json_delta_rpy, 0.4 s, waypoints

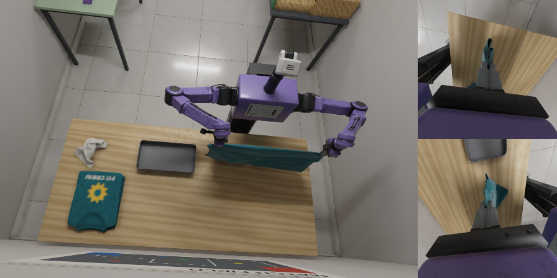R 354 -264 1180, 1 0 -100, -100 -2 -1, 4. L 353 348 1180, 0 0 -100, 100 1 0, 4. Base. Camera 851 -409 2479, -38 7 -92, -5 99 10

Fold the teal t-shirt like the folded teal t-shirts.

{"right": {"position": {"x": -36.0, "y": -3.5, "z": 63.8}, "rotation": {"roll": -0.2, "pitch": 0.3, "yaw": 0.0}, "grip": 0.00}, "left": {"position": {"x": -33.9, "y": -0.4, "z": 55.7}, "rotation": {"roll": 0.2, "pitch": 0.4, "yaw": -0.1}, "grip": 0.04}}
